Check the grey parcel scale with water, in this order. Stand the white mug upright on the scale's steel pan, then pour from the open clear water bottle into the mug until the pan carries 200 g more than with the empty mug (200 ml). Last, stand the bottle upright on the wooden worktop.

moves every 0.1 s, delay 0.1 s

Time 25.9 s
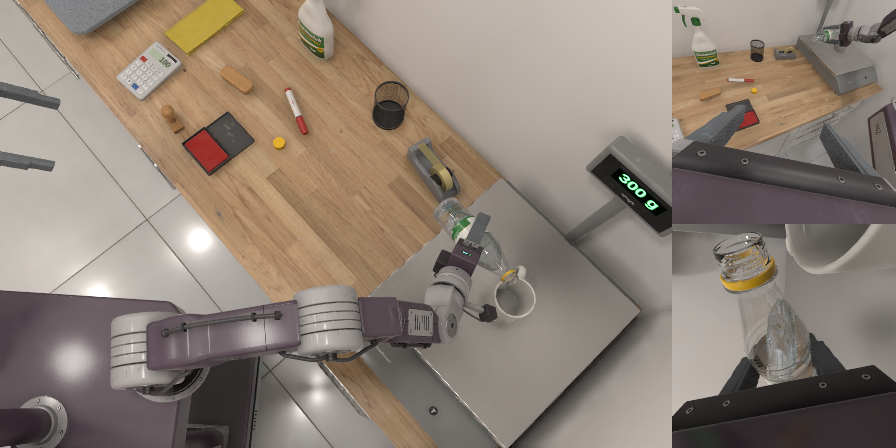C572 R571766338545546577487588455061e496689281 L377719367579560505508498400110e330646308

hold
hold
hold
hold
hold
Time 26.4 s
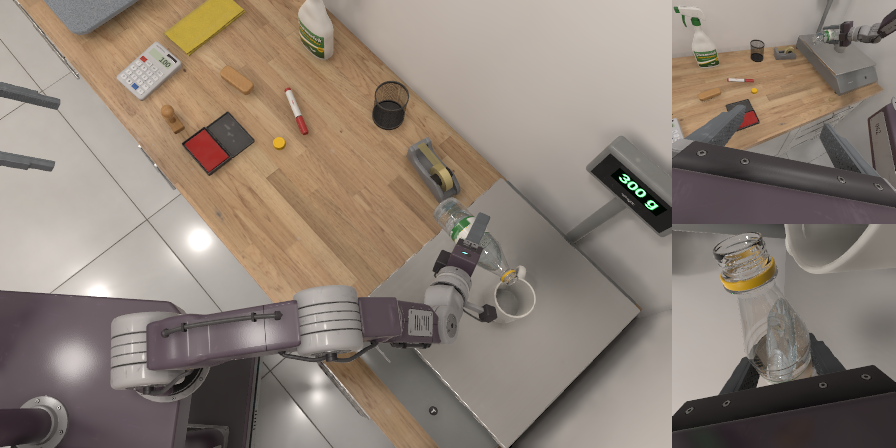C572 R571766338545546577487588455061e496689281 L377719367579560505508498400110e330646308

hold
hold
R498496499504500502500
R498494500507500504500
R498492500509500506500
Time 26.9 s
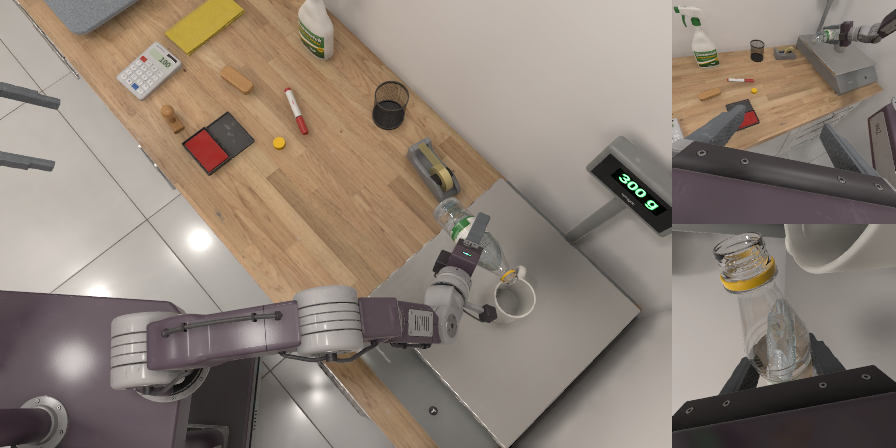C572 R571766339545545577486589456061e496689281 L377719367580560505508498400110e330646308

R498489500511500507500
R498488500511500506500
R498489500509500505500
R498491499507500504500
R498493499505500503500
